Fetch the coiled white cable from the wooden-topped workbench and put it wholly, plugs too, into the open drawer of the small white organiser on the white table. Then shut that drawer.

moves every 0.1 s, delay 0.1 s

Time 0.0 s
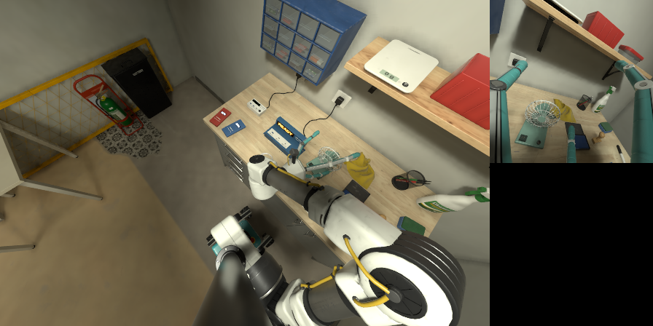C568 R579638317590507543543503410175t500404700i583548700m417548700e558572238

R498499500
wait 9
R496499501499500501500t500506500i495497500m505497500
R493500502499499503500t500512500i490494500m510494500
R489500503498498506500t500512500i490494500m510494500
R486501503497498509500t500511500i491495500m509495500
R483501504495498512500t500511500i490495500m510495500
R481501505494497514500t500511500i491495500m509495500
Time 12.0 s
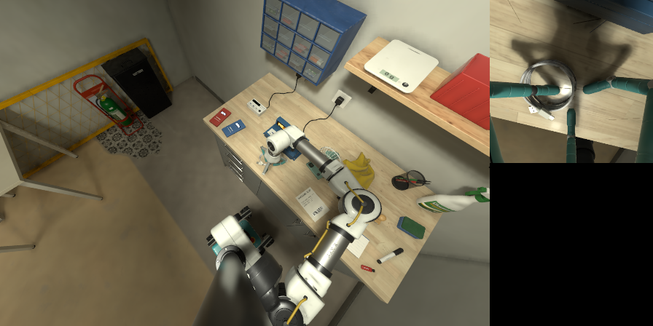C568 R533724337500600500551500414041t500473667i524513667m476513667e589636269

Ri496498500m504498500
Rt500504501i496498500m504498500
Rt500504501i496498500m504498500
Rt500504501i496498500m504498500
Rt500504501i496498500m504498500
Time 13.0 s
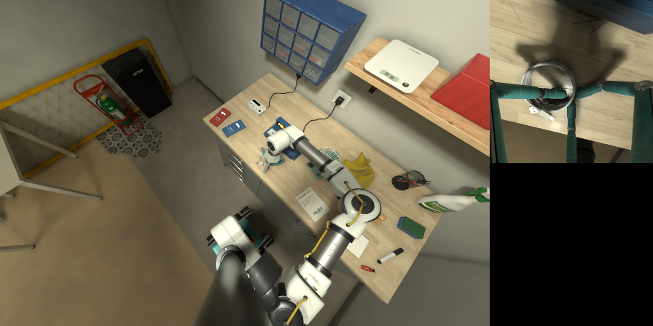C568 R533724337500600500551500414013t500486666i511506667m490506667e589636269

Rt500503501i496497500m504497500
Rt500504501i496497500m504497500
Rt500504501i496497500m504497500
Rt500504501i496498500m504498500
Rt500504501i495497500m505497500
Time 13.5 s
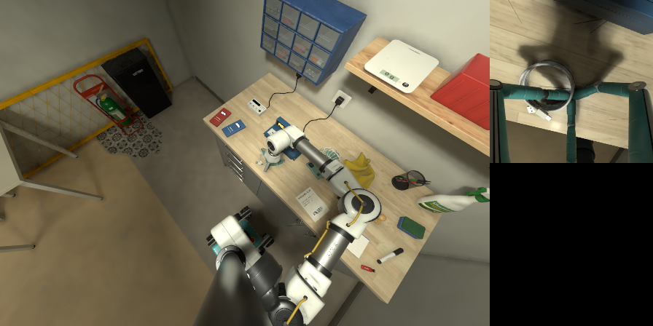C568 R533724337500600500551500414003t500491667i506504668m494504668e589636269

Rt500500501m501500499
Rt500502499i496498498m504498498
Rt500505497i493496495m507496495
Rt500508496i491495494m509494494
hold
hold
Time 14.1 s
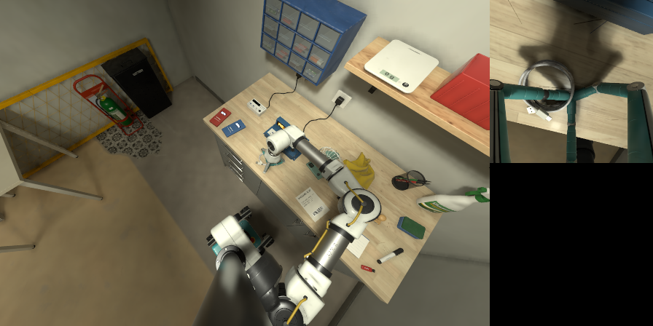C568 R533724337500600500551500414001t500491666i505503667m496503667e589636269

hold
R499497499
R499491499
R500486499
R500482498501502500500
R501480496502505499500
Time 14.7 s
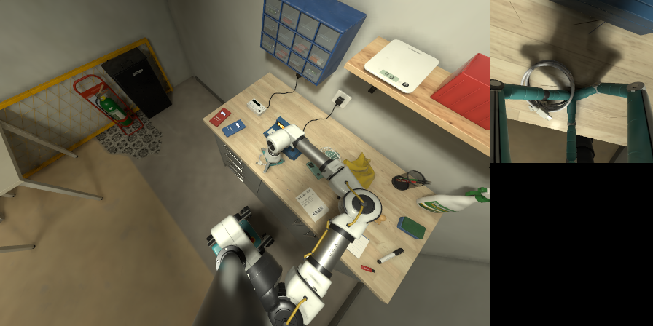C568 R534721337501600500551500414001t500491667i505504668m496503667e589634269

R503476494503510497500
R505469492505514495500
R507464490506518494500
R508461489506520494500
R509460489506521494500
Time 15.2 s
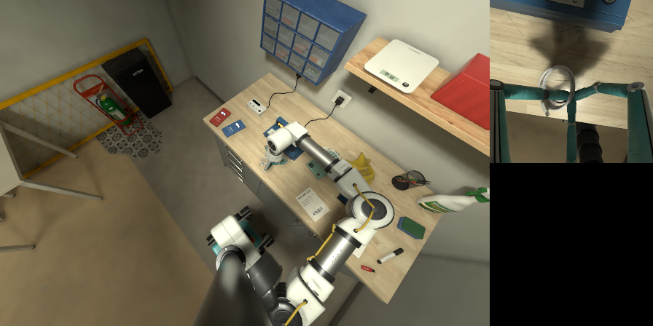C568 R536709334507600506534503406000t500492667i505504668m496503667e590623263

R508461489506521493500
R509462489507521493500
R511464487507520493500
R513467486507520493500e495468481
R514471484507520493500
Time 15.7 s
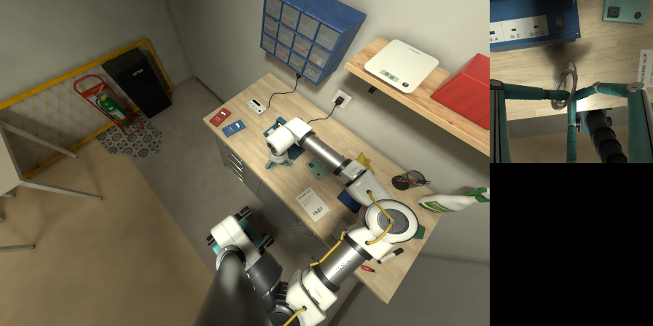C568 R542693330519597512505512401000t500492667i505504668m496503667e589609256

R516473482507521494500
R518477480509520495500
R521480478511519496500
R524483476512518496500
R525486474513518497500
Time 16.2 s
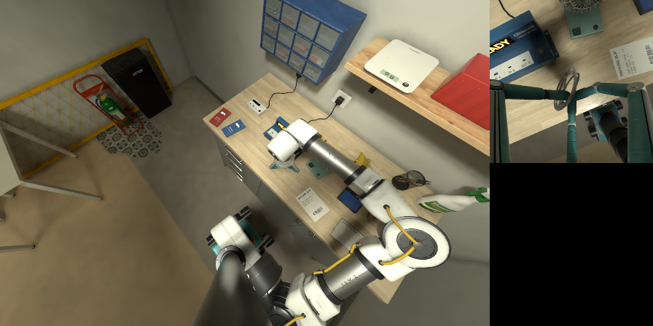C568 R551682322531593518477526406000t500492667i505504668m496503667e590598244

R527489473513518497500
R528492472513519497500
R529493472513519497500e509487463
R528494471512519497500
R528494471512518496500
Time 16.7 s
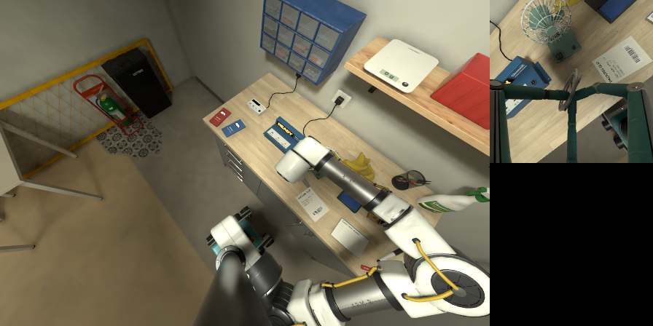C568 R564678311541587527455545423000t500492667i505504668m496503667e595592228

R529495471512518496500
R529495472513518496500
R529495472513518497500
R528495473512518497500
R526495475511517497500e504497470
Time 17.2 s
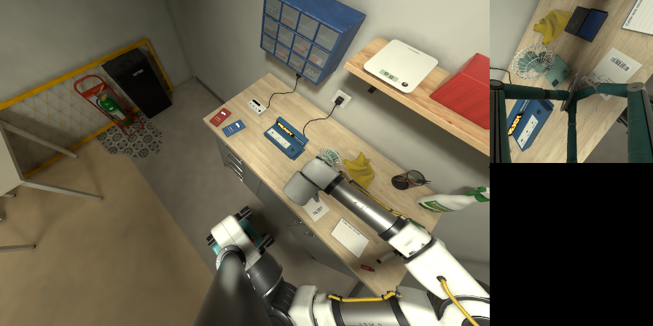C568 R578676299552580531439560448000t500492667i505504668m496503667e598590214

R520495480509514497500
R514496486507510498500
R507497492
hold
hold
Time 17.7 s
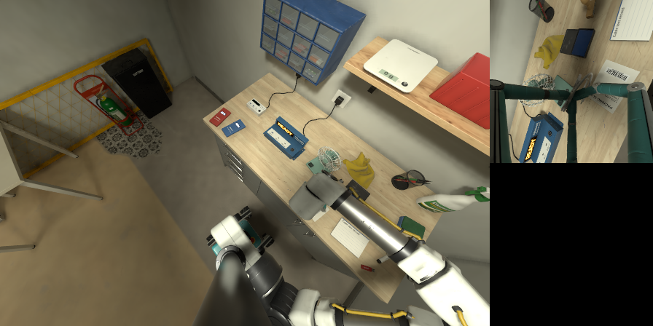C568 R586674292559575530434566465000t500492667i505504668m496503667e598589208

hold
hold
hold
hold
hold
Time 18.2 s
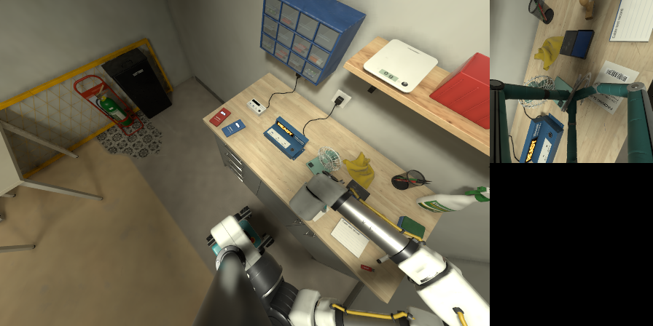C568 R586674292559575530434566465000t500492667i505504668m496503667e598589208

B499502501
B497505503
B494509504
B492513506
B490517508
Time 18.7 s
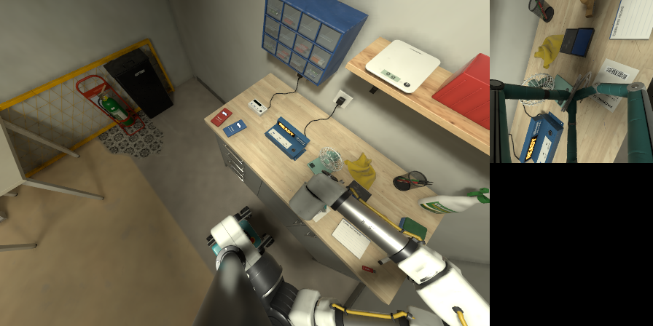C568 R586674293559575530434566465000t500492667i505504668m496503667e596589210

B488520509
B486522510
B485525512
B483528514
B480532515
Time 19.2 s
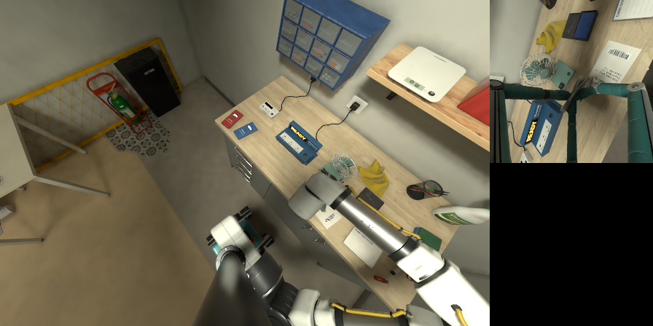C568 R586674293559575530434566465000t500492667i505504668m496503667e595589211

B478535516
B477538518
B475540520
B473542521
B471545521
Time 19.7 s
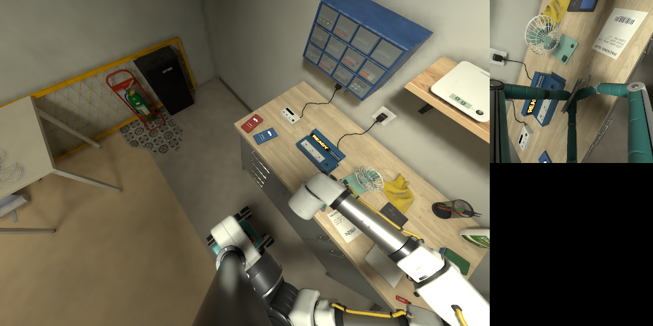C568 R586674293559575530434566465000t500492667i505504668m496503667e594589211

B470548522
B469550524
B467552525
B466554526
B465556527
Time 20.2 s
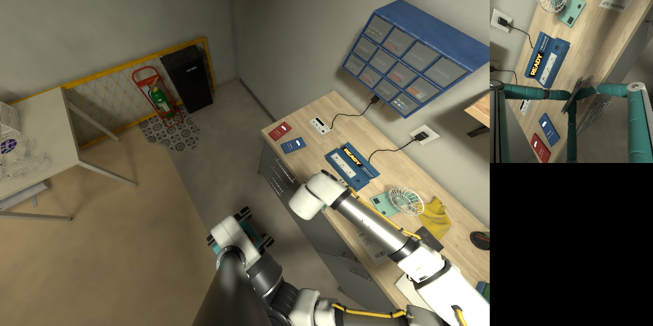C568 R586674293559575530434566465000t500492667i505504668m496503667e594589212

R498499501501500500500 B463557528
B462559528
B462560529
B461561530
R499499500 B460562530
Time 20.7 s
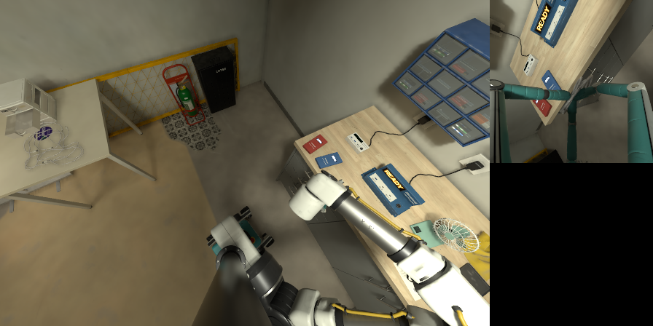C568 R586674293559575531434567466000t500492667i505504668m496503667e594589211

B460563530
B459564531
B459564531
B459564531
B459564531
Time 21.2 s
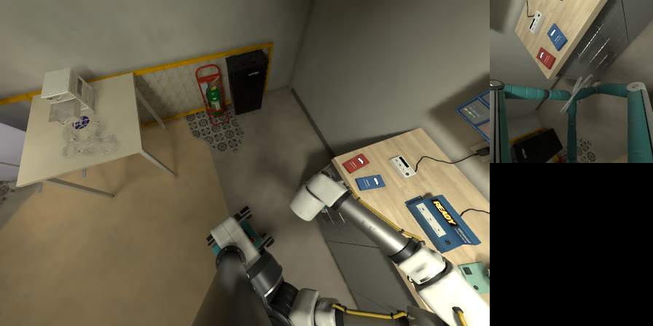C568 R586674292559575531434567466000t500492667i505504668m496503667e594589211

B458565531
B459564531
B459564531
B460563530
B460562530
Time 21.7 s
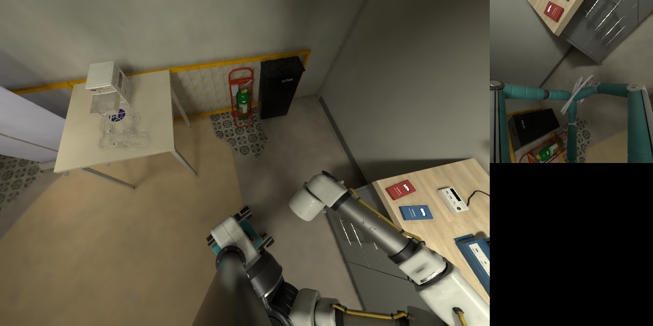C568 R586674292559575531434567466000t500492667i505504668m496503667e594589210

B461561529
B462560529
B463559528
B463557528
B464556527
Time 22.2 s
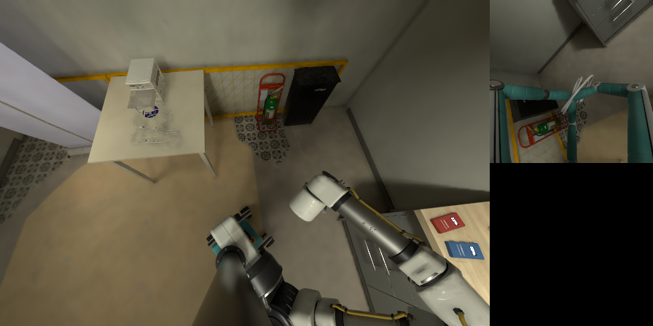C568 R586674292559575531434567466000t500492667i505504668m496503667e595589210

B466554526
B467552525
B469550524
B470547523
B471545521
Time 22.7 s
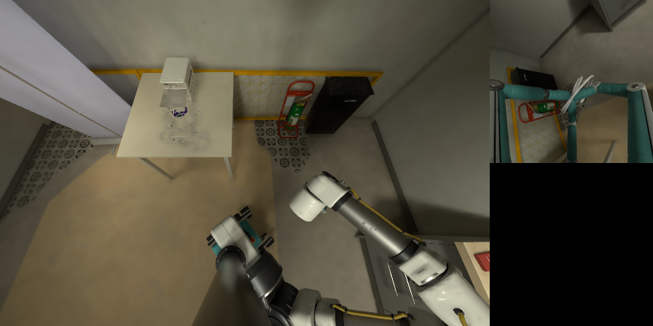C568 R587674292559575531434567466000t500492667i505504668m496503667e596589209

B473543520
B475540519
B477537518
B479535517
B480532515
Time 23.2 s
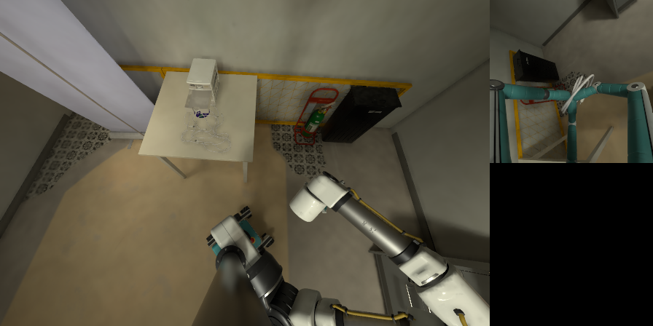C568 R587674292559575531434567466000t500492667i505504668m496503667e597589208

B482529514
B484525512
B486522511
B488519509
B491516507
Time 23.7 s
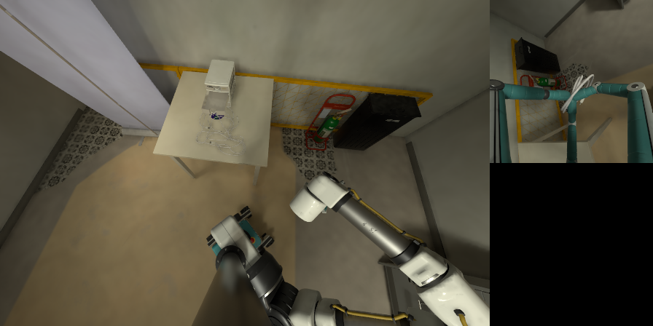C568 R587674291559575531434567466000t500492667i505504668m496503667e598589207

B493512506
B494509505
B496506503
hold
B501503505
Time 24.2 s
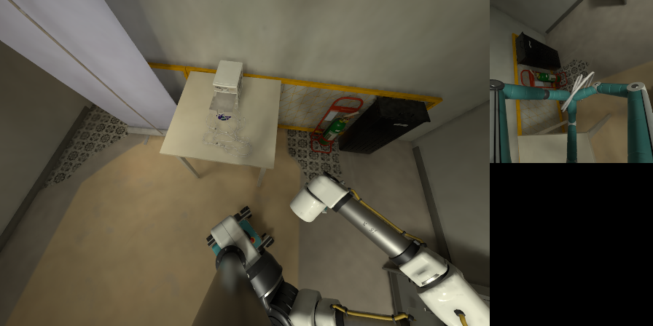C568 R587674291559574531434567466000t500492667i505504668m496503667e599589206

B503508514
B505514525
B507520536
B508526545
B510531553
